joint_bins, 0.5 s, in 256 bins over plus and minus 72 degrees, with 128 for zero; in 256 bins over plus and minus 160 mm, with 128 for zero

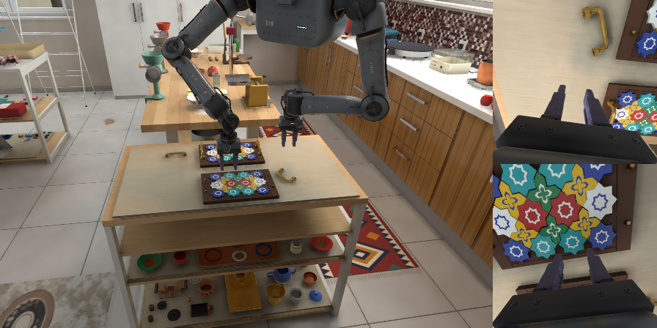R joints 51 27 -108 94 -54 -37 -74, 287 -115 61, 0 0 -100, 71 -71 0, 45. L joints -2 23 -76 111 -65 -86 2, 38 27 113, 0 0 -100, 64 -77 0, 36. Torso joints 607. Base. Camera 1217 621 785, -70 -49 -51, -58 81 2

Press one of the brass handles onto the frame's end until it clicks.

134 132 133 144 112 127 143 122 160 140 106 128 132 155 91 98 128 128 128 128
